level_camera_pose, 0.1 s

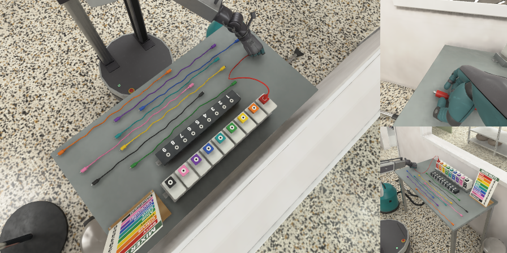R 389 943 710, 42 85 31, 58 0 -81, 7, tips 17 29 104, 18 66 105, 7 36 87, -9 32 78, -18 33 69. Base. Camera 948, 2 96 27, 100 -2 0
R597736428542585531558500419007t500500500i500500500m500500500r500500500l500500500 B500500500

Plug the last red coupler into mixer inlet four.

R597736428542586530558500419007r501499499l500500501
